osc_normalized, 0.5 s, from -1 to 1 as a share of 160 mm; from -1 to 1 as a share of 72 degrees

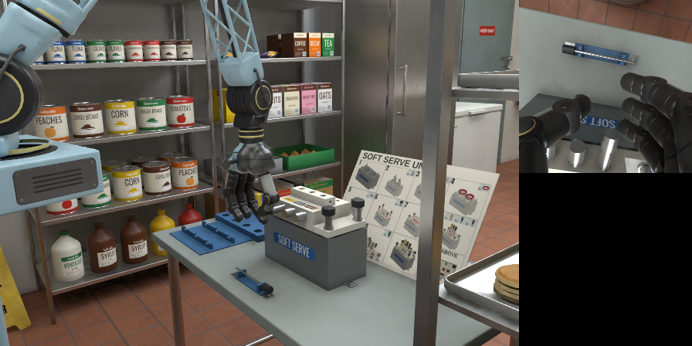R 541 -137 175, 0 -1 -100, 6 100 -1, 34, tips 0 -28 176, 30 25 178, 0 29 178, -30 27 178. Base. Camera -203 -892 527, 69 68 -23, 70 -72 -3

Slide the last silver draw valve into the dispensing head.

[0.186, -0.089, 0.000, 0.001, -0.003, -0.001, 0.58, 0.000, 0.000, 0.000, 0.000, 0.000, 0.000, 0.000, -0.010, 0.000, 0.000, 0.000, 0.000, 0.000, 0.000, 0.000]
